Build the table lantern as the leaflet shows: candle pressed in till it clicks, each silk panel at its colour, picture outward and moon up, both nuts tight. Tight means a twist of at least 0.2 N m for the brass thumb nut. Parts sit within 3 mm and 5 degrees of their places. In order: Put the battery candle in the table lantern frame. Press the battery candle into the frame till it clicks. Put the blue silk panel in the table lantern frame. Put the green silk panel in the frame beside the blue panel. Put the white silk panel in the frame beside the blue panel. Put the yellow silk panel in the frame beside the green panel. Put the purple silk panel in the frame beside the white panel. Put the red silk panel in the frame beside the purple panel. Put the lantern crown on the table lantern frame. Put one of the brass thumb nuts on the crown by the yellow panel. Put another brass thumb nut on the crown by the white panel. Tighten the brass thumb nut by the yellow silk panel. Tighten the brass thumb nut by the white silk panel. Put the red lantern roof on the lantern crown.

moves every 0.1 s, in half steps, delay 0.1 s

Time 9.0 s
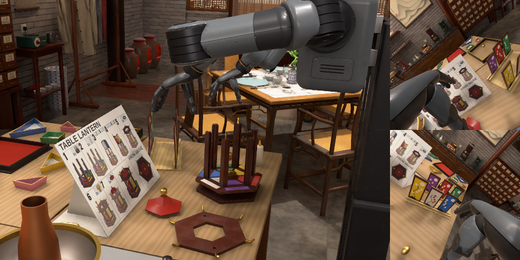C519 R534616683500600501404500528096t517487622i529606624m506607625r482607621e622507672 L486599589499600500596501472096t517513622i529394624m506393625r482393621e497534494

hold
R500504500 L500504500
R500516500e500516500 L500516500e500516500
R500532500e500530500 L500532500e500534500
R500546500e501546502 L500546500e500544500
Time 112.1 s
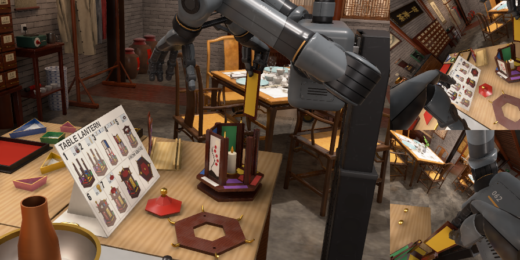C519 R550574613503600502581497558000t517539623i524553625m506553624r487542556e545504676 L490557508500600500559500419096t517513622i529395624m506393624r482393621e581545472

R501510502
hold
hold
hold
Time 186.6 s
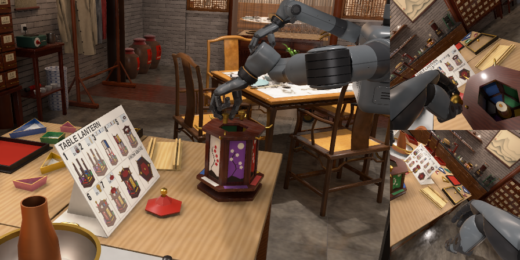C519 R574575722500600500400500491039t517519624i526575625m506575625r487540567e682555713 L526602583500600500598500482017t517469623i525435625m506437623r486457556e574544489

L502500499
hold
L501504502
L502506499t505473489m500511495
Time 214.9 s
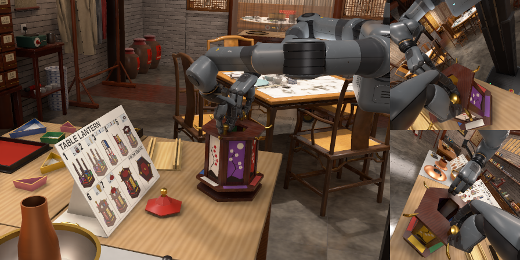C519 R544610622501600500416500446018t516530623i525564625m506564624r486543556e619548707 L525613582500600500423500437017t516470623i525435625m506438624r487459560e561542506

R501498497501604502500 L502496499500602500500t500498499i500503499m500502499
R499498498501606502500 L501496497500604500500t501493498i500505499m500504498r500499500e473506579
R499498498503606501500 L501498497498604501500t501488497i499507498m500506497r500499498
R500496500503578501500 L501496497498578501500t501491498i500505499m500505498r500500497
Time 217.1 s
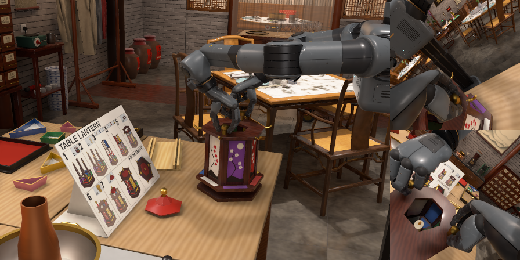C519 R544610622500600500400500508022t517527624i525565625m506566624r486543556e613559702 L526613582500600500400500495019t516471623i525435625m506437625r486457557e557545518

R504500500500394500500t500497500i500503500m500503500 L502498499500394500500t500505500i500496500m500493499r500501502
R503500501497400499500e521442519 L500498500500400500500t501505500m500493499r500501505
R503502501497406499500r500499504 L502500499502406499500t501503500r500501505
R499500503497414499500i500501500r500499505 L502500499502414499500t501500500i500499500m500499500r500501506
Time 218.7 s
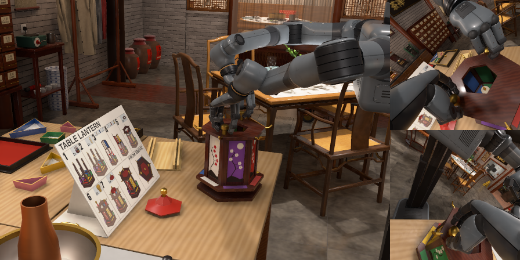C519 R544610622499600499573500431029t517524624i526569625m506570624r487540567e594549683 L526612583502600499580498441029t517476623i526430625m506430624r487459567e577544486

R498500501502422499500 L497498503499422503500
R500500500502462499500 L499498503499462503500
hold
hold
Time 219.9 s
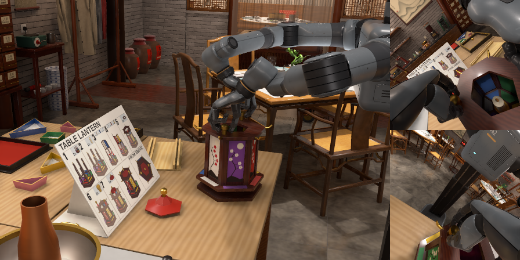C519 R544610622500600500590500457022t517527624i525565624m506566624r487540567e592549679 L526612583500600500595500468021t517473624i525436625m506436624r487459567e575546487

R503498501500592500500t504528490i499487496m500489496 L502498499502592499500t503470488i499513495m500511494
R504498500500588500500t504529489i499486496m500489496r500500497 L500496500502588499500t502474490r500500497e507446497
R504498498498582501500i499486496r500500497 L496494500503582501500i499513496m500509497r500500497e492434517
R504498498498574501500t505526490i499487496m500490496r500500497 L496492500503574501500t501479492i499512496r500500497
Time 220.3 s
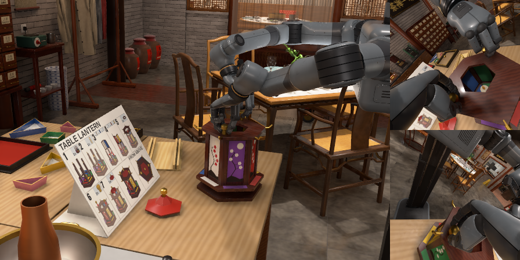C519 R544610622500600501545500411017t515530623i525563624m506564623r487540563e602547693 L527613582501600499556498417010t518465622i525439623m506439622r487459563e577536486

R502498499498570501500t505523492i499489497m500492497r500500497 L496492500503568501500t501480493i499510497m500508498r500500497
R502498499500570500500t505519494i499491497m500494498r500500497 L496492500500570500500t500485495i500506498m500504498r500500497
R502500499500574500500t504516495i499492498m500495498e540460531 L496492502500576500500t500490497i500504499m500502499
R502500499501578502500t504513496i499493498m500496498r500501498 L497492503502580499500t499495498i500503499m500501499r500499498e467526534
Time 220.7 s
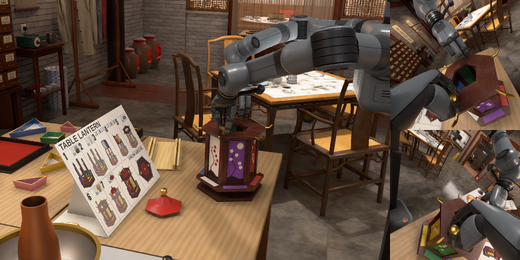C519 R544610622500600500493500400017t516530623i525564625m506564624r487540559e610541701 L526613582500600498507498400011t518466622i525438624m506439623r487459559e573535490

R502500499501576502500t503512497m500496499 L499492503504578498500t499498499i500502499m500500501r500499498e465524539
R502500499500572500500t503513497r500501499e526478515 L500492504502574499500i500503499m500501500e463522545
R504500498498570501500t503515496i499492498r500501499e526528519 L500492504500572500500t499496499i500504499m500502499r500499499e465522550
R505500496501578502500m500495498r500501499e527580521 L499492503500580500500t499491498i500506499m500504498e462524558
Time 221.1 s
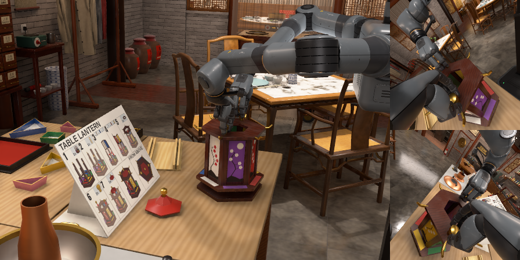C519 R544610622501600501442501419018t517529624i525564625m506564624r487542557e616538705 L526613582500600499453499412013t518468622i525438624m506438624r487458557e566540499

R503498497501588502500t503514496i499493498m500496498r500501499e516602511 L499492503500590500500t500490497e460522568
R499498498499598503500t503513496 L500492504502598499500t500489497i500507498m500506498e461516580
R499498498501604502500t503512496 L500492504500602500500t500491497i500506498m500505498e466512582
R499498498501606502500 L502492504500606500500t499493499i500504499m500504499e473510579
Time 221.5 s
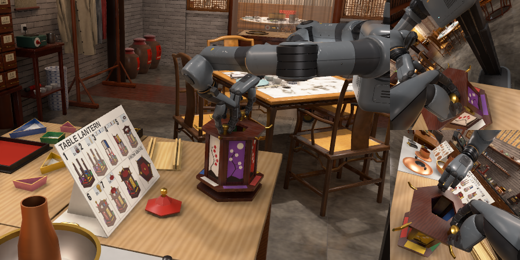C519 R544611622501600500404500472018t517530623i525564625m506565624r486543556e616554704 L526613582500600500408500460012t517467623i525439624m506439624r486458557e558545514

R499498498501606502500t503515496i499492498m500495498 L502492504500606500500t499495499i500503499m500502499e480502574
R500496500503580501500t503518495i499491498m500493498 L502492504500580500500t499496499i500502500m500501499
R500496500503536501500t503521493i499490497m500492497 L503494503498538501500t499497499i500501500r500500501
R500496500 Lt499499500i500501500m500501500r500500502
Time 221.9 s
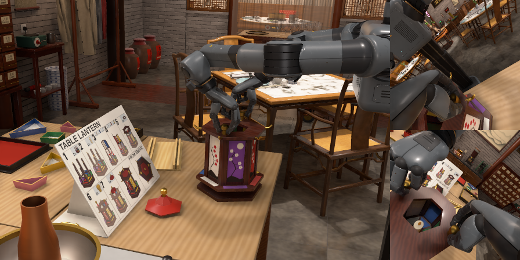C519 R544611622500600499406500535018t517530623i525564625m506564624r486543556e607561696 L525613582500600501403500522014t517468623i525438624m506438624r486458557e555546525

Rt503518494i499491497m500493497 Lt499499500i500501500m500501500r500501503
Rt503516496i499492498m500494498 L503494501t499499500m500499500r500501503
R500496500502498499500t501508498i500496499m500497499 L503496501500498500500t500499500i500500499m500500499r500500501
R500496500502494499500t499500500i500499500m500501500 L503496501500494500500i500500499r500499498
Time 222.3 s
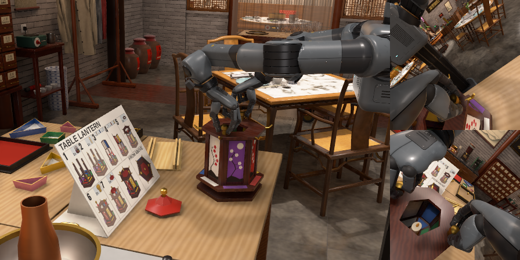C519 R544611622500600500407500536018t517529623i525564625m506564624r486543556e607561696 L525613582499600500403499524017t516470624i525438625m506437625r487458560e555545525

R500498500500466500500t500499500i500501500 L503496501500466500500t500500499i500499500m500500499
R503500501500426500500t500499500i500502500m500502500 L503496501500426500500t500501500i500499501m500499500
R505500502500402500500t500499500i500503500m500502500 L502498499500402500500t500502499i500498500m500499500e517492434
R505500502498394501500t500498500i500504500m500503500 L502498499499396498500t500503500i500497500m500498500
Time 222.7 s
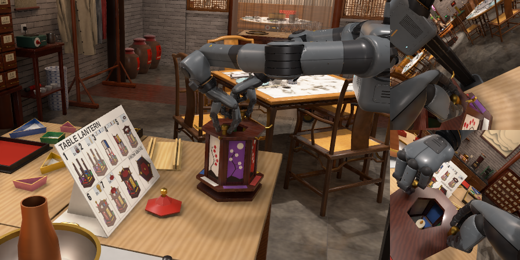C519 R544611622500600501400500500022t517527624i525565625m506566624r486543556e614556703 L526612583499600500401499487020t516472624i525435625m506435624r486457558e557545516

R503500501498396501500 L502498499499398498500t500505500i501494500m500495500r500501503
R501502502499402498500e510424513 L501500497502402499500t500503500m500496500r500501505e536482421
R501502502499410498500t500499500i500502500r500498504 L501502497502408499500i500498500r500501505
R498498505497418499500i500501500r500499505e480420485 L501502497500416500500r500501505
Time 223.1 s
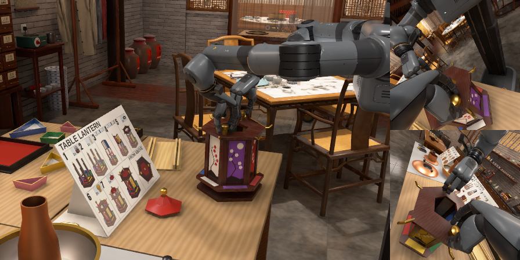C519 R544611622500600501426501432027t517525624i525569625m506569624r486543556e617543706 L526612583500600499435499424029t516476624i526430625m506431624r487459561e565541501

R500498504497424499500t500499500r500500506 L502500499500424500500r500501504
R497498503498426501500r500499506 L503500501500426500500
R501502502499424498500m500501501 L503502501500424500500e532466464
R502500499499424498500r500499503 L500502500501424502500r500500501e531456471
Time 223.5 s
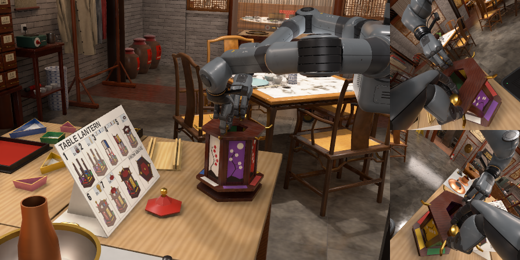C519 R544611622499600500475500403028t517524624i526570625m506569624r487541564e611540702 L526612582501600499488499401029t516476623i526430625m506431624r487460566e572535492

R502498499499428498500 L500500500501428502500
R500500500499432498500r500500501 L504500500500434500500
R500500500499434498500 L505500502500436500500e517514479
R500502500501432497500 L503502503501432502500e516544476
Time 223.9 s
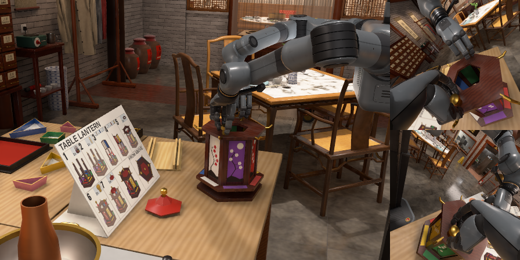C519 R544610622499600499527499404029t517524624i526570625m506570625r487540566e603546695 L526612582501600499539498408029t516476623i526430625m506431624r487460567e576532487

R498500501502420499500 L501502502501422502500e509566481
R498500501502410499500 L497500499501412502500
R499500498502402499500 L498500501498402501500
R499500498502404499500e454502424 L499500503498402501500
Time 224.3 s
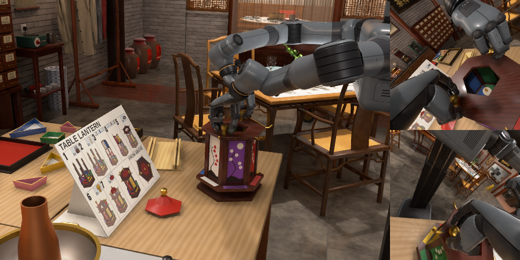C519 R544610622500600499577499436029t517524624i526570625m506570625r487540567e593549681 L526612583501600500584499446029t516476623i526430625m506431624r487460567e576544487

R498500501502438499500 L499500503499436503500
hold
L502500499498496501500
R503498501
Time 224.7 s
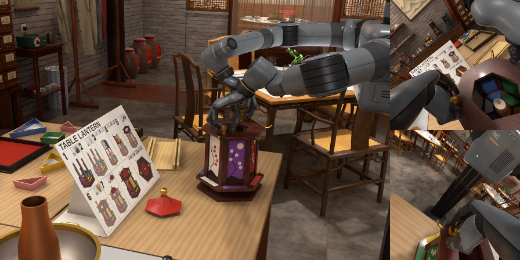C519 R544611622501600499595499469029t517524624i526570625m506570625r487540567e589548675 L526612583500600500598500481029t516476623i526430625m506431624r487460567e572548490

hold
L500500500
hold
Rt500506500i499494500m500494500 L500500500500502500500t500495500i499506500m500504500
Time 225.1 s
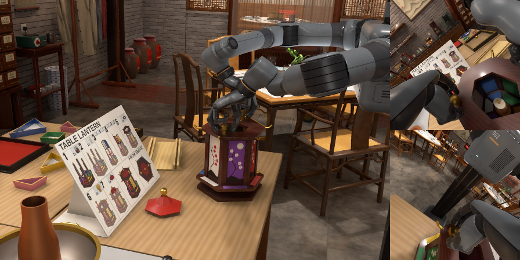C519 R544610622500600500595499468029t517524624i526570625m506570625r487540567e589548675 L526612583500600500598500482029t516476623i526430625m506431624r487460567e572548490

R501500502500506500500 L501500502500506500500
R501500502500510500500t500503500i500497500m500497500 L502500499500510500500m500504500
R500500500500510500500t501508498i500496499m500496498r500500499 L500500500500510500500t501497499i500502499m500501500
R502500499500530500500t502516495i499492497m500493496r500500497 L500500500500532500500t502487496i500506498m500505498r500500498
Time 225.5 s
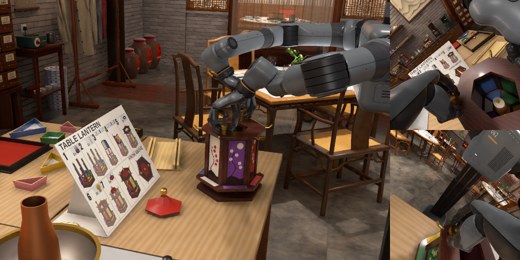C519 R544610622500600500593500464021t516528624i525565625m506566625r487540567e590548676 L526612583500600500597500476021t516472624i525436625m506435624r487460567e573547489

R502500499500568500500t502518494i499491497m500492496 L500500500500570500500t503478492i499511496m500509496r500500497
R503500501500592500500m500492497r500500497e544490570 L500498500502590499500t503472489i499513495m500511495r500500497
R503498501500592500500t502520494i499490497m500491497r500500497 L499494498503592501500i499512496r500500497e518452486
R502498499498584501500t503522493i499489497m500490497r500500497 L497492499503586501500i499513496m500508497r500500497e503438503
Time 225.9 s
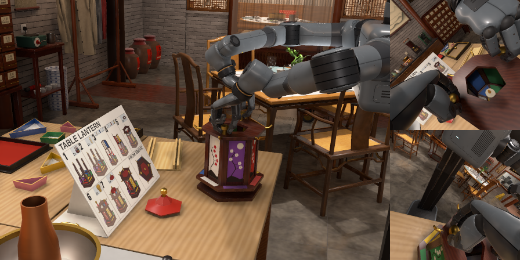C519 R544611622500600500564500423018t516530623i525564624m506564624r487540563e597547688 L527613583501600499574498433010t518466621i525440623m506440622r487460564e578541485

R502500499498576501500r500500497 L496492500503578501500t501478492i499513496m500508497r500500497e489440520
R502498499498570501500t503520494i499491497m500491497r500500497 L496492500503570501500t501481493i499511496m500507497r500500497
R502500499500568500500t503517495i499492498m500493497 L494492502502568499500t500486496i499508498m500504499
R502500499500572500500t503514496i499493498m500494498r500501498 L496492502500574500500t499493498i500505499m500501500r500499497
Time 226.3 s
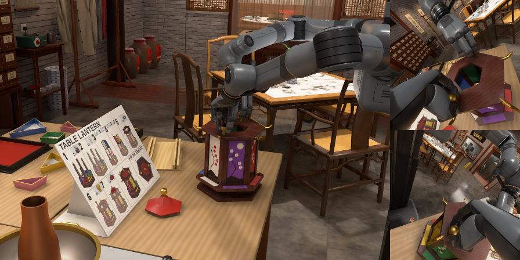C519 R544611622500600500513500401017t516530623i525564624m506564624r487540559e607543699 L526613582500600499527499404010t518466622i525439624m506440622r487460560e575533489

R500500500501578502500t503512496i500494498m500495498e538456527 L496492502501578502500t499496499i500503499m500499500
R500500500501578502500t502511497i500495498r500501499 L497492503503580501500t499500500i500502499m500498500
R500500500500574500500r500501499 L497492503502576499500t499501500i500501499m500498500r500499499
R502500499500568500500t502514496i499493498m500494498r500501499e521496513 L497492503501570497500i500503499r500499500
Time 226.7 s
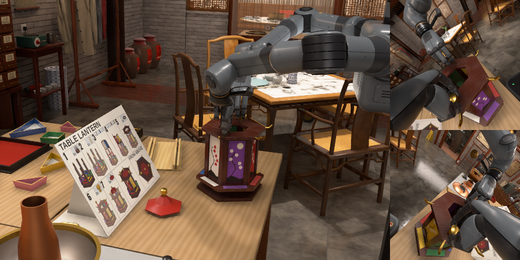C519 R544611622500600500458500409018t516529623i525564624m506564624r487541557e614535703 L526613582499600499471499404014t517468623i525438624m506437623r487459557e568539495

R504500498500570500500t503518494i499491497m500492497r500501499e524544520 L499494503502572499500t499496499i500505499m500503499
R503500497500580500500t503519494i499491498 L499494503500582500500t500490497i499508498m500505498
R501498497501592502500e509598505 L499494503500592500500t501485495i499510497m500507497e463516575
R499498498501600502500m500491497 L499494503500600500500t501486496i499509497m500505498
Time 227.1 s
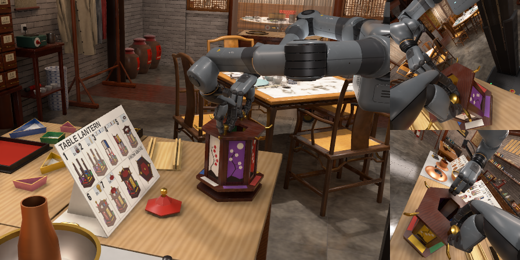C519 R544611622501600500416501445017t516530623i525564624m506564624r486543556e617547706 L526613582499600500424499435014t516468623i525438624m506438623r487458557e561544508

R499498498501606502500 L501494502500604500500r500500499
R497498499501606502500t503517495m500492497e442540451 L501494502500606500500t501488497e478504579
R497496499503598501500t503516496i499492498m500493498 L501492502500600500500t501489497m500504499
R500496500503562501500t503515496i499493498m500494498 L503492501500564500500t501491498i500507498m500503499
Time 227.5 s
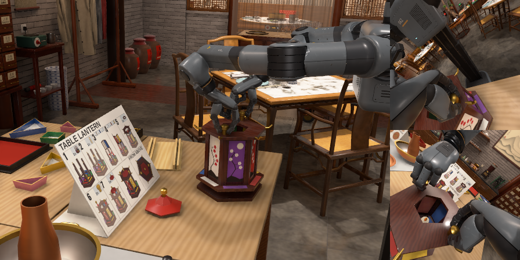C519 R544611622500600499402500518017t516529623i525563625m506564624r486543556e608558698 L525613582500600501400499505012t516467622i525439624m506439623r486458557e556546523

R500496500503524501500t502514496i500494498m500495498 L503492501498524501500t501493498i500505499m500502499r500499500
Rt502512497i500495498m500496498 Lt501495499i500504499m500501499
Rt502510498i500496499 Lt501497499i500503499m500501499
Rt502507498i500497499m500497499 Lt500498500i500502500m500501500
